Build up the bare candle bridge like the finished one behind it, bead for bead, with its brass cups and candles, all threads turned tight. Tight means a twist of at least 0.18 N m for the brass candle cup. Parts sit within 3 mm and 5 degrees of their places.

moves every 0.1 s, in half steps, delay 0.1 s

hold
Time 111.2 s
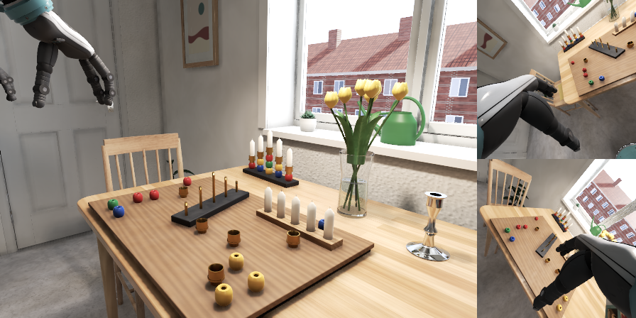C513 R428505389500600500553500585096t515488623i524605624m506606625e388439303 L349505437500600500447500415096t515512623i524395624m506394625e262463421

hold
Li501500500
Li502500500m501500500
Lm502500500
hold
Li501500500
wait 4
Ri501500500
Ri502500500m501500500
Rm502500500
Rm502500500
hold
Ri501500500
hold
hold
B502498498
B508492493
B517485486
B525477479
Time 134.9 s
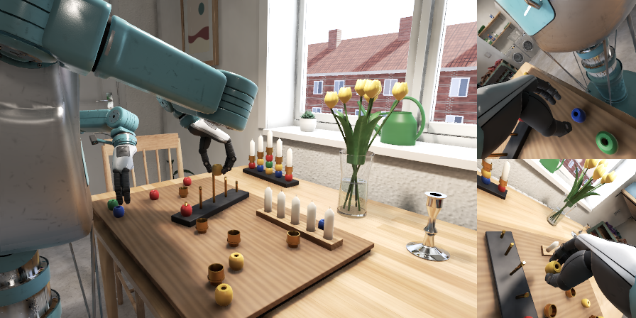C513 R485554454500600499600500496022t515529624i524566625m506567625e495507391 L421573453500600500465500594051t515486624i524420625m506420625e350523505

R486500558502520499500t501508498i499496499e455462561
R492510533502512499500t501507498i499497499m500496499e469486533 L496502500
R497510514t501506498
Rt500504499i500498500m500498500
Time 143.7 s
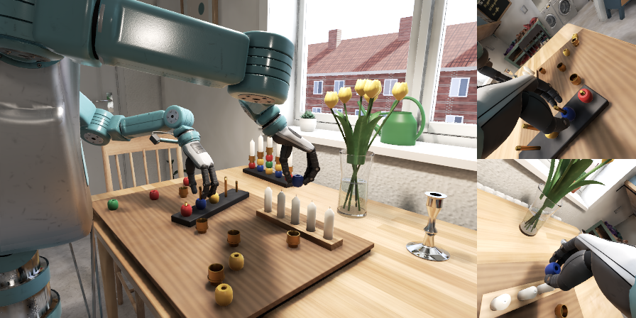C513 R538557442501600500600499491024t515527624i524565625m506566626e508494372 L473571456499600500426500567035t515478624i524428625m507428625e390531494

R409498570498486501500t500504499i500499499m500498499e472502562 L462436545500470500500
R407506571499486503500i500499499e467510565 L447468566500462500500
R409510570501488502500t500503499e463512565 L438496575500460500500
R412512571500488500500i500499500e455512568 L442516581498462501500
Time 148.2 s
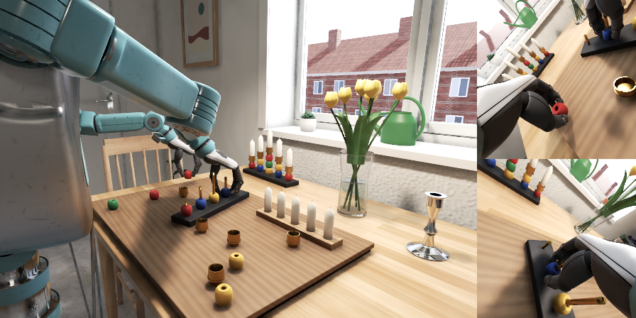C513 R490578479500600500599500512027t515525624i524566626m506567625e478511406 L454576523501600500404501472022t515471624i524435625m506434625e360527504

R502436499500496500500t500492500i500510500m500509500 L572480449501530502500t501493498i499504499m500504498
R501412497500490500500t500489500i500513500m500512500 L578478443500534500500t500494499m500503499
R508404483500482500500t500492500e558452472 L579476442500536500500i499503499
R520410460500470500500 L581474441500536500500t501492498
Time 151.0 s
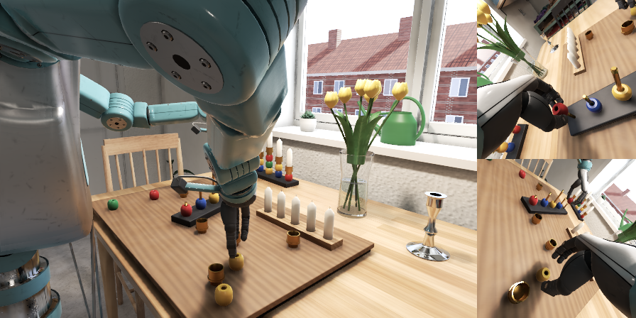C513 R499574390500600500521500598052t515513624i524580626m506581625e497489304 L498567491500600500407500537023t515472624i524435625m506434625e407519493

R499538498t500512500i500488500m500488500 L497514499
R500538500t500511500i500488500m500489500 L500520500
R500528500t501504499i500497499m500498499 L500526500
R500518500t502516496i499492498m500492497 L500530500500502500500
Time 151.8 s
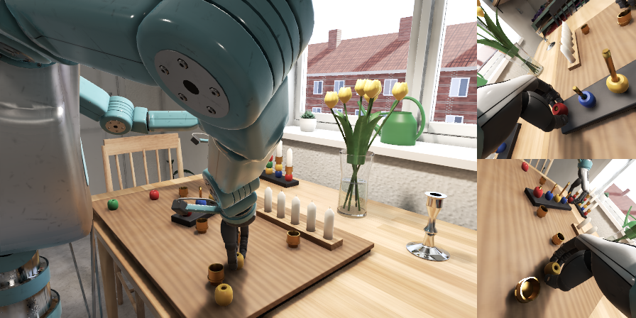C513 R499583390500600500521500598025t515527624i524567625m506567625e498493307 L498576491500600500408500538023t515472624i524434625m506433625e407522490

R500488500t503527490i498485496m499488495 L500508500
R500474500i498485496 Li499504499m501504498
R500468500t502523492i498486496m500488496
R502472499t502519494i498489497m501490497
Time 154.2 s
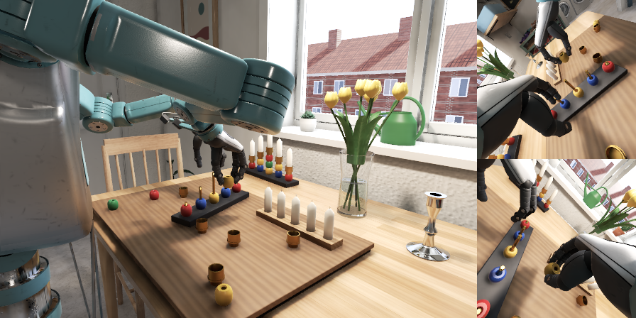C513 R493559446499600500582501557023t515527624i524564625m507565625e506504369 L476559485501600501418500557051t515486624i524420625m507420625e385523503

R490476605502538499500 L394524473499522503500
R488492599500536500500t501506499i500498500m500498500 L396524472498522501500
R489514589500534500500t501504499m500498499 L396524472498522501500
R492532564502528499500t500503499 L396524472498522501500
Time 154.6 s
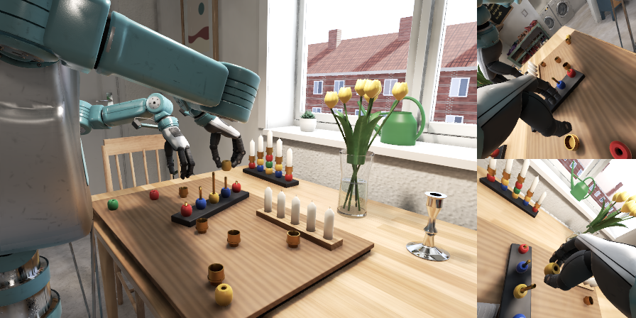C513 R491553470499600500596501529024t515527625i524565625m507566625e494503394 L451564479500600501429500570051t515486624i524420625m507420625e366524506

R498538534502518499500t500501499i499498499 L396524472498520501500
R500530512501510497500i499499500m500499500 L398524471498520501500
R501516502 L399524473500522500500
R500506500502500499500t500506499i500498500m500498500 L403522475500520500500
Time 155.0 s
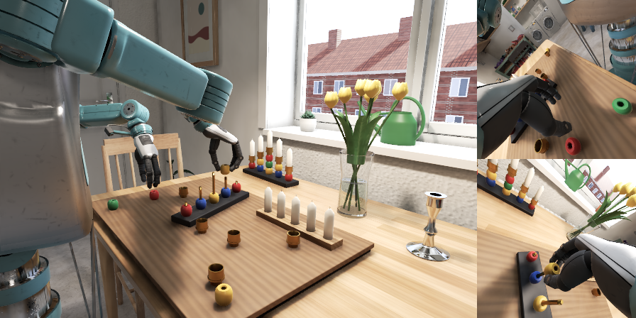C513 R490560479500600499599500514025t516526624i524565625m507566625e483505405 L429569473500600500440500580052t515486624i524420625m507420625e347520506

Rt501510498i500496498m500496498 L411520477499518503500
L427516481499514503500
Rt500508499i499496499 L449512487498510501500
Rt500509498i499495499m500495499 L470506493
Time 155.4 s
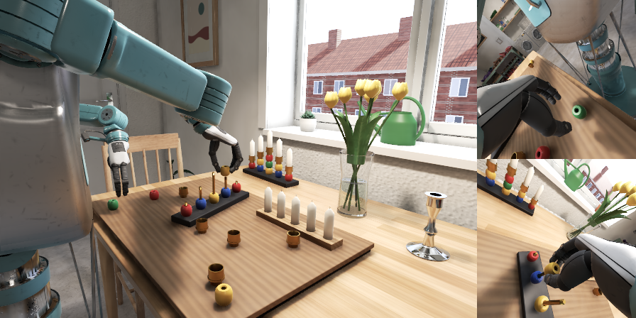C513 R490560479500600500599500514023t516527624i524565625m507566625e483506404 L411573468500600500451500587052t515486624i524420625m507420625e334512506

Rt500512497i499494499m500494498 L486502497500502500500
Rt500510498
Rt500507498i499496499m500496498
Rt500505499i499497499m500497499
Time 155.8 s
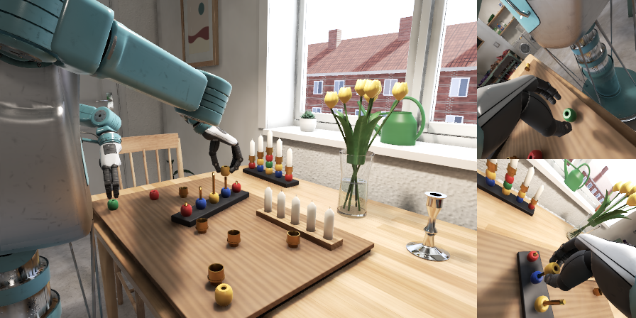C513 R490560479500600500599500514023t516528624i524564625m507565625e483506404 L406574467500600500453500588052t515486624i524420625m507420625e331509506

Rt500503500i499498500m500498500 L502504499t500496500i500503500m500503500
R501502502i500499500 L503516501t500490500i500508500m500508500
R503506501 L501528502t500487500i500512500m500512500
R500512500t501503499m500498499 L501536502i500511500m500512500
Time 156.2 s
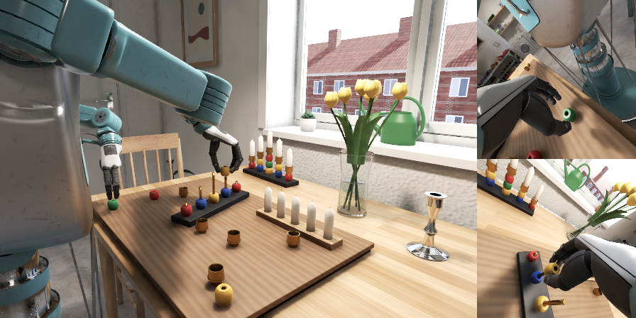C513 R490561479500600500599500514024t515526625i524565626m507566625e483506404 L407575467500600500453500588045t515483624i524423625m507422625e331511506

R500520500t501502499m500499499 L500538500t501492499i499504500m500504499
R500526500e497504502 L500532500t500501500i500501500m500502500
R500530500t500502500 L500520500t500498500i500502500m500502500
R500530500 L500510500t501487496i499509498m499509497
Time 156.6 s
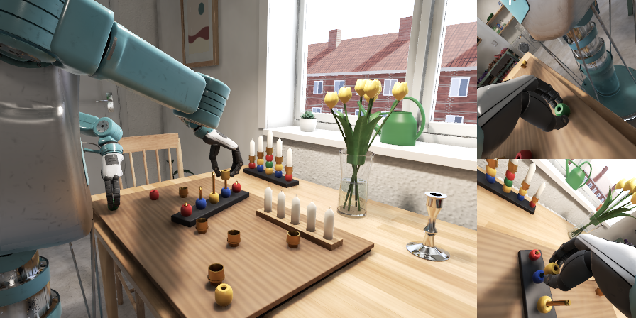C513 R490565479500600500599500514025t516526624i524565626m507566625e482507405 L407583467500600500453500588026t515473624i524431625m507432625e332514504

R500530500t500505499m500498500 Lt503473491i498515496m499514495
R500524500t500504499 Lt503472490i498514496m499513495
R500516500t500503499 L500498500t502477492
R500508500m500499500 L500486500t502481494i499511497m500509497
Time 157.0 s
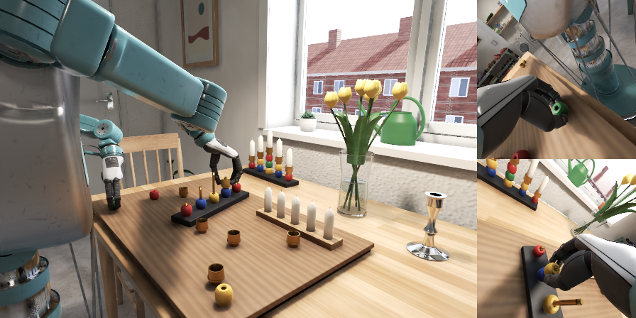C513 R490570479500600500599500514024t516526624i524565626m507566625e480509405 L407584467500600500453500588021t515471624i524434625m506435624e332515504

Rt500502500 L500474500t501486496i499508498m500507498
L500468500t501490497i499506498m500505498
L500472500t500493498i499504499m500504499
L500484500498500501500t500496499i499503499m501502499
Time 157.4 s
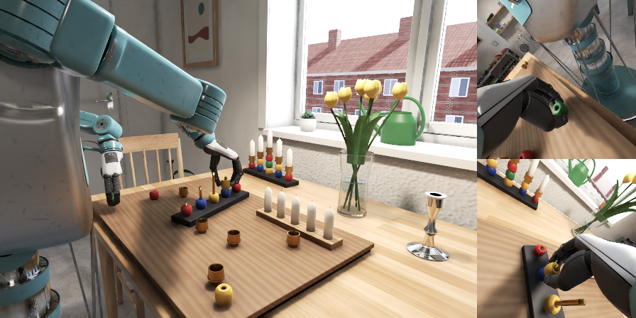C513 R490571479500600500599500514025t516526625i524565625m507566625e480510405 L407579467500600500453500588022t515471624i524434625m506435625e332513505

Ri499499500 L500494500t500497500
Rt500502500 Lm500502500
Lt501494499
Rt500501500
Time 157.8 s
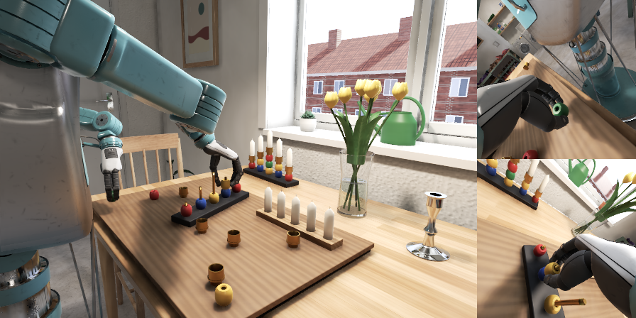C513 R490571479500600500599500514025t516526625i524565626m507566625e480510405 L407577467500600499453500588024t515473624i524434625m507435625e331512505

Lt501495499i500502500
Lt500497499m500501499
Lt500498499i500501500
Rt499501499 Lm501500500
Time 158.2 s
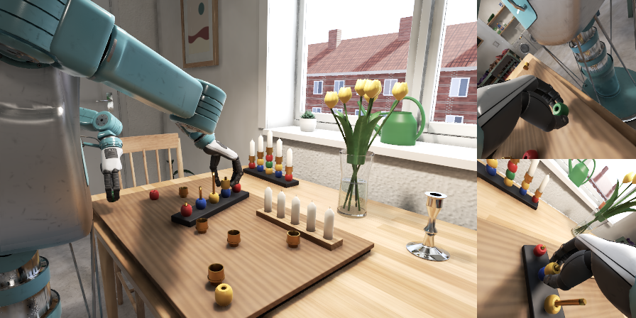C513 R490571479500600500599500514025t516525625i524565626m507566625e480510405 L407577467500600499453500588024t515473624i524434625m506435625e331512505

hold
Lt500494499i499503499m500502499
Lt501490498i499505499m500505498
Rt500504499
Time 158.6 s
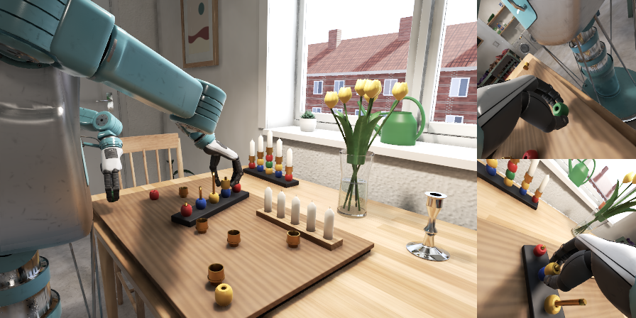C513 R490571479500600500599500514025t515525624i524565626m507566625e480510405 L407577467500600499453500588024t515473624i524434625m507434625e331512505

Rt500503500 Lt501490498i499506499
R500500500500502500500t500501500i500499500 Lt501491498i499505499
R500500500500504500500t500498500i500501500m500501500 Lt501493499m500504499
Rt500498500i500502500m500502500 Lt500495499i499504499m500503499
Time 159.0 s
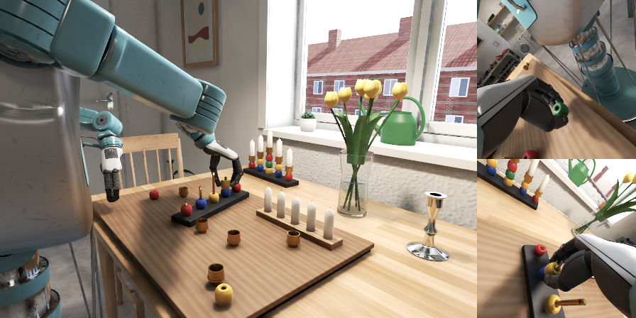C513 R490571479500600500599500513025t515525624i524565626m507566626e480510405 L407577467500600499453500588023t515472624i524434626m507435625e331512505

R500490500t500497500i500503500m500503500 L509498499500498500500t500496499i499503499m500502500
R500470500t500497500i500503500m500503500 L529490501500496500500t500497499i500502499m500501500
R506448494500502500500t500493500i500509500m500508500 L552480501500492500500t500498500i500501500
R514432477500506500500t500489500i500513500m500512500 L578470501502490499500m500501500
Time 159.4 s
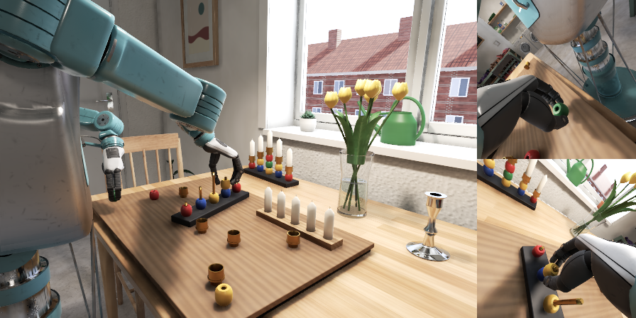C513 R490569479500600500599500512031t515523624i524568626m507568626e480509405 L409576467500600499452500588024t515473624i524434625m507435625e333513505

R527432455500510500500t500492500e555458471 L596464500502488499500t501496499
R541454430500512500500e567462449 L606462501500486500500t501497499
R550480410498514501500e567484430 L609462501500484500500
R549500400499514503500e560504418 L609460498500484500500t500499500
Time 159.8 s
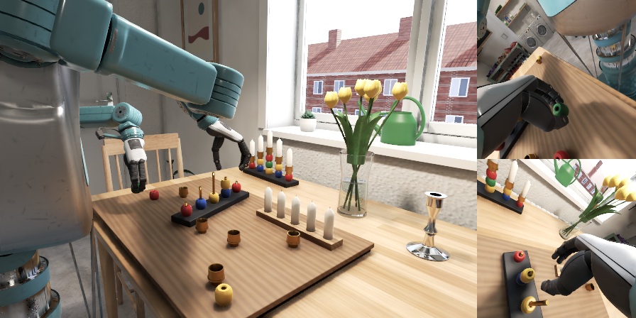C513 R495556470501600501600499506052t515514624i524580626m507580626e491502398 L428569467500600500445500583024t515473624i524434626m507434626e348522505

R542510397498512501500e553510414 L608458499502486499500
R531516394498512501500e543512413 L608458499502486499500t500498500
R517516391498514501500e535514412 L609460501502484499500
R506516388498514501500e528514412 L609460501500484500500t500498500
